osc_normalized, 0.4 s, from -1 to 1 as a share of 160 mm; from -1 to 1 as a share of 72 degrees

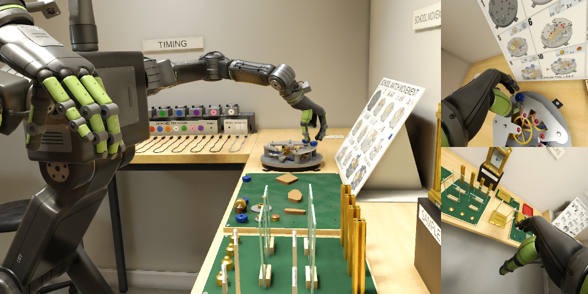R 349 -457 254, 0 0 -100, 100 0 0, 96, tips 15 -12 123, 21 106 124, 4 106 125, -13 107 122, -28 104 102. L 489 479 77, 0 0 -100, -71 -70 0, 26, tips 15 -26 124, 23 -67 125, 6 -67 125, -10 -39 63, -22 -40 58. Base. Camera 683 -835 344, -36 91 -21, 93 35 -5

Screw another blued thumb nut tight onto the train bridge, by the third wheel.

[0.008, -0.004, -0.004, 0.000, 0.000, 0.000, -1.00, 0.000, 0.000, 0.000, 0.000, 0.000, 0.000, 0.000, 0.000, 0.000, 0.000, 0.000, 0.000, 0.000, 0.000, 0.000, 0.004, -0.004, -0.059, 0.004, -0.001, 0.344, 0.45, 0.000, 0.000, 0.000, 0.000, 0.000, 0.000, 0.000, 0.000, 0.000, 0.000, 0.000, 0.000, 0.003, 0.007, 0.012, 0.000, 0.000, 0.000]
